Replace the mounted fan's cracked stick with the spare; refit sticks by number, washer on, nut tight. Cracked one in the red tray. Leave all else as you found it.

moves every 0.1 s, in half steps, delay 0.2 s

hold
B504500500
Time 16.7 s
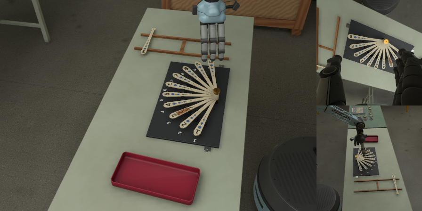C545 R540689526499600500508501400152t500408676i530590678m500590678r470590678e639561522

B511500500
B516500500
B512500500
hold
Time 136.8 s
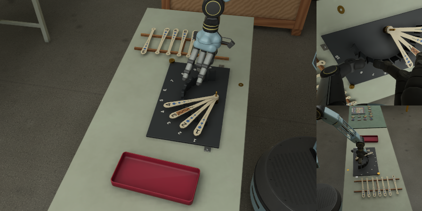C545 R539726529493599487452485413020t500477658i530625657m500520660r470624657e620572537

R483510437500464500500
R485510441500462500500
R487512445500462500500
R488514449498464500500
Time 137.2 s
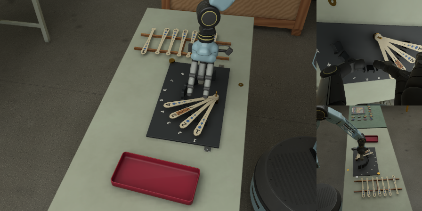C545 R535728515497599486478486404020t500477658i530625657m500520660r470624657e614574535

R490516457498464500500
R490516465500464502500
R493520472500470502500
R495522478500476500500
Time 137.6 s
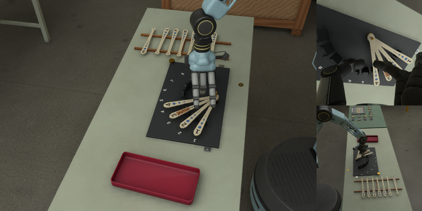C545 R532731505501599486505486401020t500477658i530625657m500520660r470624657e608578535

R497522486500484500500
R498518492500492500500
R500514496
R500510498
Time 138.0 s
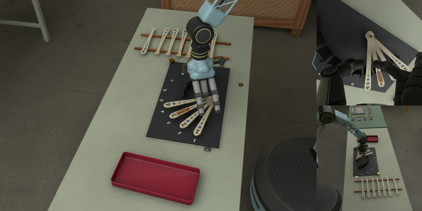C545 R531736501503599486520486403020t500477658i530625657m500520660r470624657e603582535

hold
hold
hold
hold
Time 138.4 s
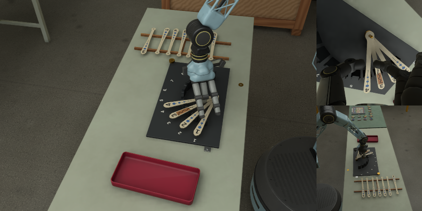C545 R531737500503599486521486403020t500477658i530625657m500520660r470624657e601583535

hold
R500508500t500503500m500496500
R500516500t500505500m500495500
Rm500495500
Rt500504500m500495500
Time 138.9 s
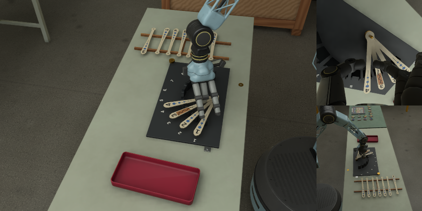C545 R531738500503599486521486403016t500479658i530625657m500518660r470624657e601584535

R502500500t500503500m500495500
Rt500503500m500495500
R500500500t500504500m500495500
R500498500t500500499i500499501m500498498
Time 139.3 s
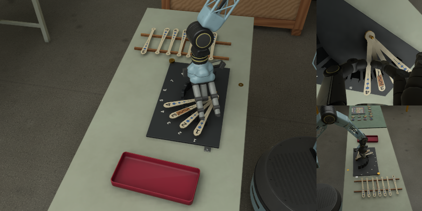C545 R531739500503599486521486403006t500483658i530625657m500512660r470624657e600584535

R500492500t500501498i500495504m500495496r500496504
R500482500i500493506r500493506
R500468500t500504498i500492506m500493496r500493506
R500462500i500492506r500492506
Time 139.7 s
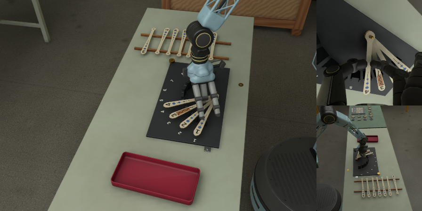C545 R531738500503599486521486403005t500483658i530622659m500512660r470623659e600584535

R500466500t500505498i500492506m500493496r500492506
R500474500i500492505m500492496r500492506
R498486500i500492505r500492505
Ri500492505r500492505
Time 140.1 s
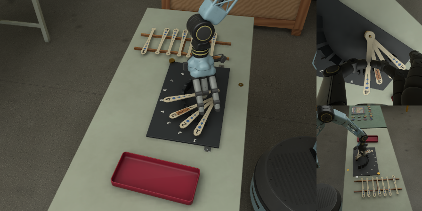C545 R532731500503599486521486403005t500483658i530612667m500512660r470613667e604581535

R500500500i500492505
Ri500492505r500494503
R502498500i500493504
R504490504500504500500r500496502
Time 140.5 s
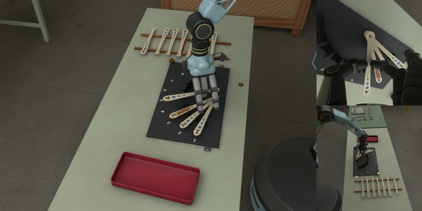C545 R531730500503599486521486403005t500484657i530602673m500512661r470604672e605580534

R505482512500512500500r500495502
R509476520500522500500
R511476529500532500500
R514478537500538500500i500499500r500498501
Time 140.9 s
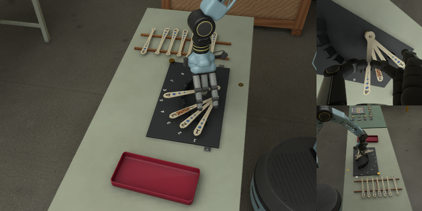C545 R532728502502599486515486402005t500484657i530597676m500512661r470598675e607578534

R516482543500538500500
R520484549498538500500
R519486553500538500500i500499500
R523488559500538500500
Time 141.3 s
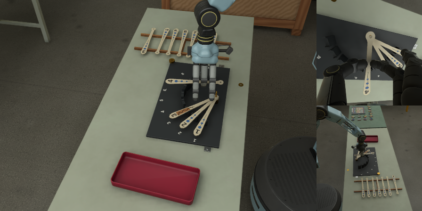C545 R535723509498599486489486402005t500484657i530596676m500512661r470595676e614574533

R525490563500538500500
R527492569500538500500
R529494571500538500500
R529496571500538500500
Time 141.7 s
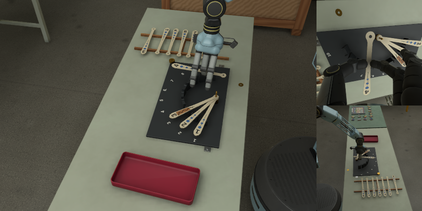C545 R540721522494599486462485409005t500484657i530595676m500512661r470595676e622570534

R531498574500538500500
R530500578500540498500
R530502578500540498500
R530504578502538500500
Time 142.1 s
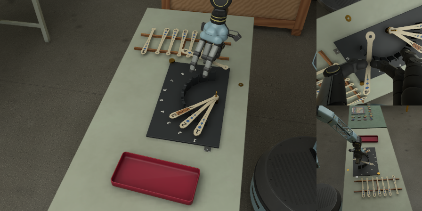C545 R546720538490599488438484423005t500484657i530595676m500512661r470595676e628567535

R530504576502538500500
R530506576502538500500
R528510575500538500500
R529514571500538500500
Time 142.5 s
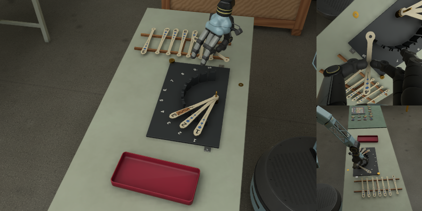C545 R553721554487599491418484444005t500484657i530595676m500512661r470595676e632566537

R527514569502538500500
R525516565502538500500t500503499m500491494
R525518559502538500500
R523522555502538500500
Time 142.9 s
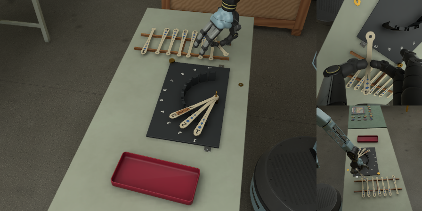C545 R558724569485599495406484469005t500484657i530595676m500512661r470595676e633566540

R520522549500538500500
R516526543500538500500
R516528539502538500500
R513536531502536500500
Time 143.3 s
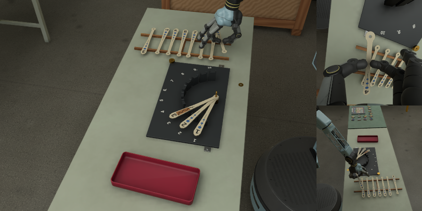C545 R563729581484599499401484497005t500483658i530595676m500512660r470595676e632568543

R511544525502530500500
R507548516502518500500
R504546508502508500500
R502538500
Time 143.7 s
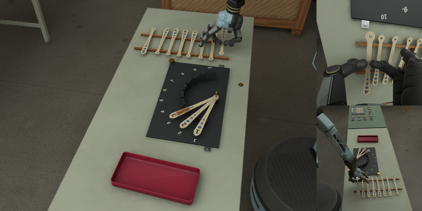C545 R565737587484599503404484520005t500483658i530595676m500512660r470595676e627572546

R502530500
R500518500
R500510500
hold
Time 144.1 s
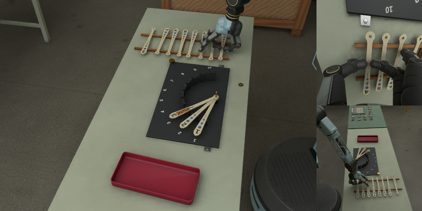C545 R566744588484599504404483522005t500483658i530595676m500512660r470595676e622576550

hold
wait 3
R500502500500502500500t500502499m500496497
R500504500t500500499m500499500
Rt500499500m500501500
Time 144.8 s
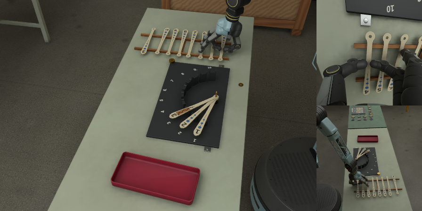C545 R566745588484599504404483522005t500483658i530595676m500512660r470595676e621577551

hold
R502502498t500498500m500502500
Rt500498500m500502500
R502500500t500495500i500501499m500506500r500501499
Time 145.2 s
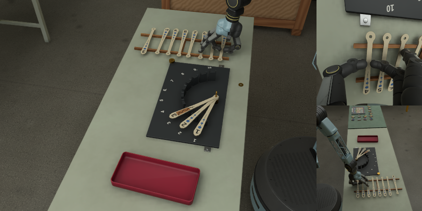C545 R566746588483599504404483523006t500483658i530595676m500512660r470595676e621577551

R502498500t500495500i500507496m500507500r500515492
R500488500i500518491r500515492
R498476496498496500500t500499500i500524485r500518489
R495462488498484500500i500518487r500515489
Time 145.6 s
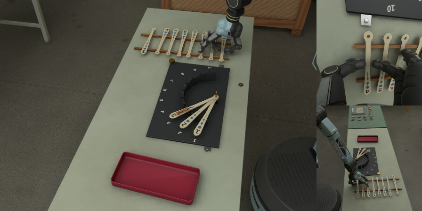C545 R566746587484599504404483523016t500479658i530597674m500518660r470600674e621577551

R493456478500472500500i500511491r500512490
R486456463500456500500
R482460449500446498500r500504497
R477466439498442498500i500501499
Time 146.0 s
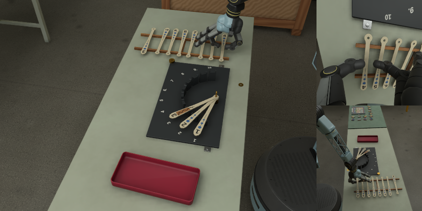C545 R565739585483599502402483513020t500477658i530621660m500520661r470620661e626573548

R472470427498440500500i500501499
R470474416498440500500
R466478408500440500500
R465482402500442500500
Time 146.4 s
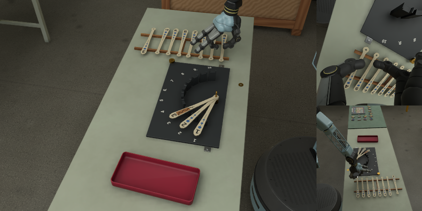C545 R560731572485599496405484472019t500477658i530624657m500520661r470625657e631570546

R463486398498442500500
R463490398498444500500
R463494398498444500500
R463496396498444500500
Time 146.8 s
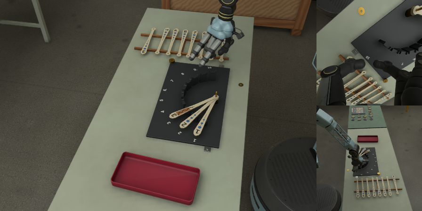C545 R553727552488599490426485434019t500477658i530624657m500520661r470624657e630568542

R463500398498444500500e463512484
R463504398500444500500e457516484
R465506398500442500500e455520488
R465510404500440500500
